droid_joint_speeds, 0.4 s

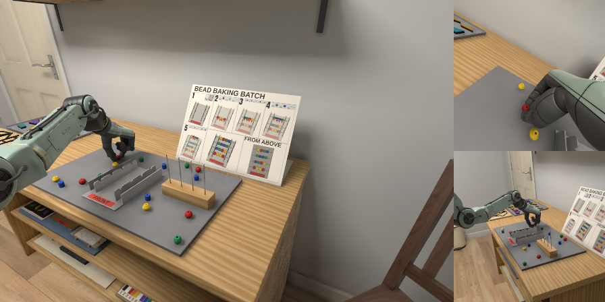R joints -17 22 79 -9 -63 31, 719 194 792, 3 17 -98, 99 -17 1, 5, tips 19 39 149, 21 72 150, 8 52 85, -14 49 75. Torso joints 636. Base. Camera 90 -430 1208, 85 27 -45, 30 -95 1

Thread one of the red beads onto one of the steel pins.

[0.18, -0.11, 0.50, 0.14, -0.37, -0.24, 1.00, 0.001, -0.002, 0.002, 0.000, 0.000, 0.000, 0.000, -0.001, -0.003, 0.000, 0.002, -0.003, 0.000, 0.000, 0.000, 0.000]
